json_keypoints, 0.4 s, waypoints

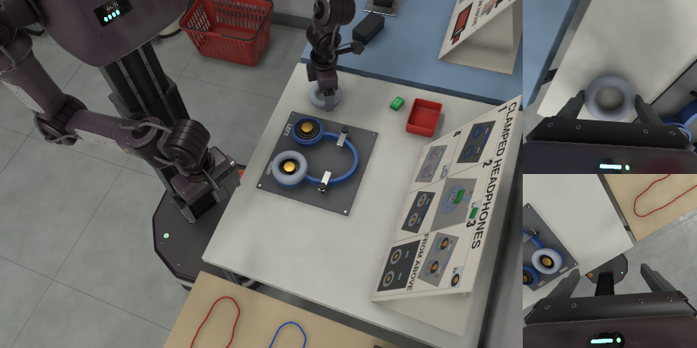R 367 -80 179, 0 0 -100, 0 -100 0, 110. L 235 368 10, 0 0 -100, 84 -55 0, 86. Base. Camera 877 -220 1070, -46 24 -85, 64 75 -14
{"right": {"points": [367.2, -80.0, 299.4, 367.1, -15.2, 179.3, 367.0, -145.2, 179.5]}, "left": {"points": [234.7, 368.0, 129.8, 279.1, 338.4, 9.9, 190.2, 396.8, 9.7]}, "base": [0.0, 0.0, 0.000]}

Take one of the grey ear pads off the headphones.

{"right": {"points": [367.4, -79.9, 299.4, 367.3, -15.1, 179.3, 367.3, -145.1, 179.5]}, "left": {"points": [234.4, 368.4, 129.0, 286.6, 333.7, 9.3, 183.0, 402.5, 8.8]}, "base": [-0.1, 0.0, 0.000]}
